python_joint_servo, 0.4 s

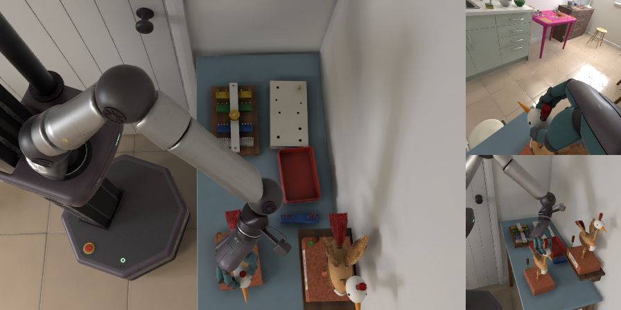R joints -15 43 -19 87 145 -65 -22, 569 -136 1097, 33 -30 -90, -65 -76 1, 29, tips 17 24 124, 24 67 126, 6 68 125, -10 43 56, -22 42 51. Torso joints 814. Base. Camera 569 -196 2178, -10 29 -95, 95 32 0
arm.servo_j([-0.264, 0.743, -0.330, 1.526, 2.536, -1.142, -0.383])
arm.gripper.move(0.029)
arm.move_thumb(0.017, 0.024, 0.124)
arm.move_index(0.024, 0.067, 0.126)
arm.move_middle(0.006, 0.068, 0.125)
arm.move_ring(-0.010, 0.043, 0.056)
arm.move_little(-0.022, 0.042, 0.051)
torso.move(0.814)
base.move(0.000, 0.000, 0.000)

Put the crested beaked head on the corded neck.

arm.servo_j([-0.297, 0.748, -0.344, 1.539, 2.520, -1.158, -0.327])
arm.gripper.move(0.014)
arm.move_thumb(0.017, 0.062, 0.108)
arm.move_index(0.021, 0.049, 0.120)
arm.move_middle(0.005, 0.047, 0.116)
